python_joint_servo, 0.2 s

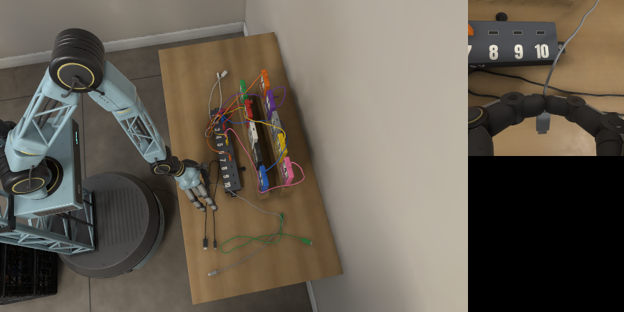R joints -16 39 -23 137 -5 -25 104, 631 -86 67, 51 -19 -84, -15 -98 13, 0, tips 0 -13 158, 30 109 170, 0 7 160, -30 96 175. Torso joints 513. Base. Camera 659 -485 1420, 7 34 -94, 98 -20 0
arm.servo_j([-0.282, 0.678, -0.399, 2.384, -0.089, -0.431, 1.812])
arm.gripper.move(0.000)
arm.move_thumb(0.000, -0.013, 0.158)
arm.move_index(0.030, 0.109, 0.170)
arm.move_middle(0.000, 0.007, 0.160)
arm.move_ring(-0.030, 0.096, 0.175)
torso.move(0.513)
base.move(0.000, 0.000, 0.000)

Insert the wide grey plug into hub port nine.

arm.servo_j([-0.309, 0.731, -0.401, 2.457, -0.007, -0.746, 1.829])
arm.move_thumb(0.000, -0.007, 0.155)
arm.move_index(0.030, 0.107, 0.171)
arm.move_middle(0.000, -0.002, 0.155)
arm.move_ring(-0.030, 0.096, 0.176)
